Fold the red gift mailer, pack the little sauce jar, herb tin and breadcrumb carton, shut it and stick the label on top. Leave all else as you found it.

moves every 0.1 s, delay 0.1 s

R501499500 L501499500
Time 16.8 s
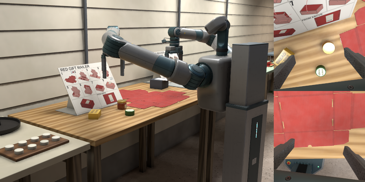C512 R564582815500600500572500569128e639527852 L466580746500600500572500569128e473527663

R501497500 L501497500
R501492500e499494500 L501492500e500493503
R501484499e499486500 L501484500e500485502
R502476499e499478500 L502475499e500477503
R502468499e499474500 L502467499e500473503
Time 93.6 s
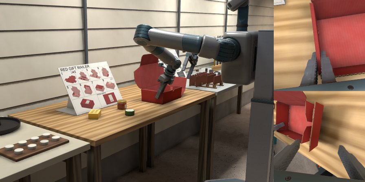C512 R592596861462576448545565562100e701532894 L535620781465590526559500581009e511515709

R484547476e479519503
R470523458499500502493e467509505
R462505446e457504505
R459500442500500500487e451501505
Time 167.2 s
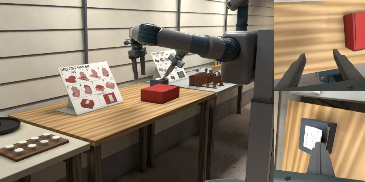C512 R559602905452582531569557456000e676533895 L506580748510599514555483582071e515512655

R485461510
R489457507
R494452501
R496448484
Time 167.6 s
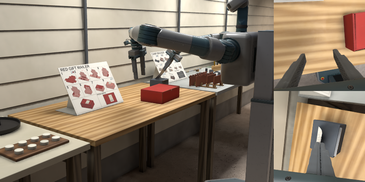C512 R555590908452582531570557456000e672528895 L505580748510599514555483582071e515513655

R496448465500500500500
R494457447499500499500e480474495
R492467436499501498500
R491480430499501498500
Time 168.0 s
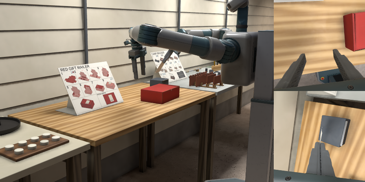C512 R553575900452582531569557456000e670521894 L506580748510599514555483582071e515513655

R491490426499501498500
R491496425
R491498424498500498500e456487487
R491499424
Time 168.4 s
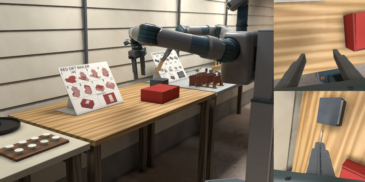C512 R550570878454583530570555455000e659515891 L505580748510599514555483582071e515512655

R491499424498500498500
R491499424
R491500424499501498500
R491503425499501498500e443489470
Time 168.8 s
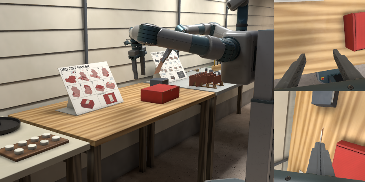C512 R547570853456585529571553454000e644511886 L505580748510599514555483582071e515512655

R492509427499501498500e443494468
R492521434e447502469
R494532443498500499500
R497529462
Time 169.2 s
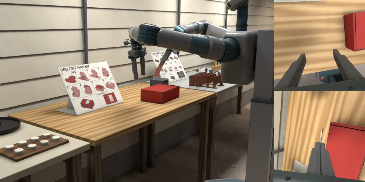C512 R544571833457586529571552453000e626508876 L505580748510599514555483582071e515512655

R499518480
R501506493
hold
R502499499500500500500
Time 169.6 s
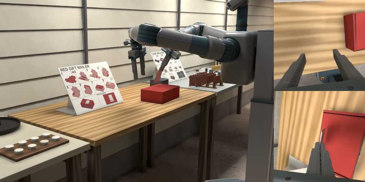C512 R543580820458586528572550452000e618511871 L505580748510598514555483582071e515512655

hold
R501499500
R500505501500499500500
R500515501
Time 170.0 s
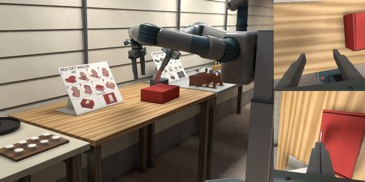C512 R543580820458586528572550452000e618511871 L505580748510598514555483582071e515512655

R500521502500498500500
R500521501
R504517498
R512516493
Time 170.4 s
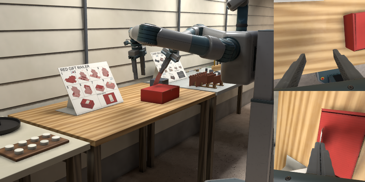C512 R542585820458587528573550453000e618515871 L505580748510598514555483582071e515512655

R518516489
R519518489
R518521490
R516525491
